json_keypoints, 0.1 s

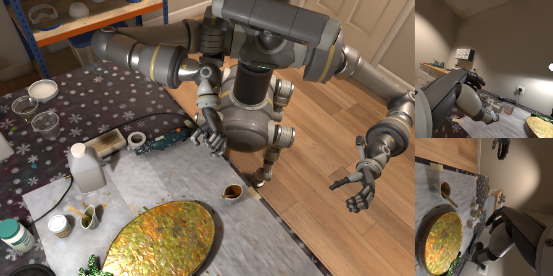R 678 -146 219, 66 -38 -65, 51 86 1, 25, tips 13 14 91, 13 65 92, 5 37 62, -8 34 55, -18 32 50. L 719 231 184, 48 -83 -28, -81 -30 -50, 61, tips 13 -2 104, 18 -76 105, 3 -76 105, -10 -77 102, -23 -77 91. Camera 1160 -111 911, -61 -4 -79, -15 99 7
{"right": {"points": [599.3, -99.9, 296.6, 666.9, -164.8, 218.4, 689.5, -126.4, 218.7], "thumb": [13.3, 13.8, 90.6], "index": [13.4, 65.1, 91.6], "middle": [5.5, 36.7, 62.2], "ring": [-8.0, 33.9, 55.1], "little": [-17.9, 32.5, 49.8]}, "left": {"points": [660.9, 330.0, 218.1, 686.1, 218.3, 164.0, 751.9, 242.8, 205.0], "thumb": [12.6, -2.3, 104.2], "index": [17.8, -76.3, 105.3], "middle": [3.5, -76.1, 105.2], "ring": [-10.5, -76.7, 102.1], "little": [-22.8, -77.2, 90.9]}}

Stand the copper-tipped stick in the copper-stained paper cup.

{"right": {"points": [599.7, -103.9, 297.8, 664.5, -173.0, 219.2, 692.1, -125.9, 219.6], "thumb": [12.7, 7.1, 93.5], "index": [12.6, 71.7, 94.8], "middle": [5.5, 36.7, 62.3], "little": [-17.8, 32.5, 49.9]}, "left": {"points": [660.7, 331.1, 217.9, 685.8, 219.3, 163.7, 751.9, 244.0, 204.8], "thumb": [12.6, -2.5, 104.2], "index": [17.8, -76.5, 105.3], "middle": [3.5, -76.3, 105.2], "ring": [-10.4, -76.9, 102.1], "little": [-23.1, -78.4, 90.5]}}
